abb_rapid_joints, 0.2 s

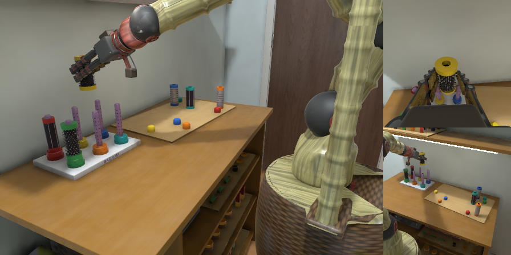R joints -35 -24 61 75 -72 26 84, 664 304 253, 87 10 -47, 12 -99 1, 48. Torso joints 20. Camera -102 790 390, 57 -74 -36, -80 -60 -1
MoveAbsJ [-35.1,-24.1,61.5,75.2,-71.8,26.2,83.5], vmax, fine, tool0;
g_MoveTo 47.9;
Set_torso [20.2];

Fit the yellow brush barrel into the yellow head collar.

MoveAbsJ [-35.9,-20.7,61.6,72.0,-72.8,23.2,83.0], vmax, fine, tool0;
g_MoveTo 36.9;
